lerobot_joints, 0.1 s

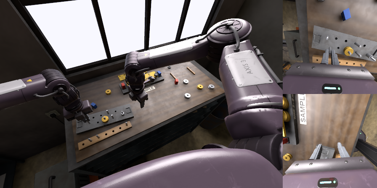R joints 101 28 -117 98 -70 4 50, 481 -130 109, 2 -5 -100, -94 -33 -1, 52. L joints 97 37 -113 100 -71 2 -19, 473 166 100, -1 0 -100, 16 -99 0, 8. Torso joints 836. Base. Camera 129 -25 660, 58 -20 -79, -32 -95 0
{"right_j1.pos": 101.1, "right_j2.pos": 27.7, "right_j3.pos": -116.7, "right_j4.pos": 98.3, "right_j5.pos": -69.6, "right_j6.pos": 4.1, "right_j7.pos": 50.1, "right_grip.pos": 47, "left_j1.pos": 97.2, "left_j2.pos": 37.2, "left_j3.pos": -113.1, "left_j4.pos": 100.2, "left_j5.pos": -70.6, "left_j6.pos": 2.4, "left_j7.pos": -18.8, "left_grip.pos": 7, "t1.pos": 836.1, "forward.pos": 0.0, "left.pos": 0.0, "turn_left.pos": 0.0}

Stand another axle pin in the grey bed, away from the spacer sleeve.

{"right_j1.pos": 101.9, "right_j2.pos": 31.5, "right_j3.pos": -118.3, "right_j4.pos": 99.2, "right_j5.pos": -69.9, "right_j6.pos": 3.3, "right_j7.pos": 46.9, "right_grip.pos": 47, "left_j1.pos": 97.1, "left_j2.pos": 31.5, "left_j3.pos": -114.2, "left_j4.pos": 92.3, "left_j5.pos": -69.3, "left_j6.pos": 5.3, "left_j7.pos": -19.7, "left_grip.pos": 0, "t1.pos": 835.7, "forward.pos": 0.0, "left.pos": 0.1, "turn_left.pos": 0.0}
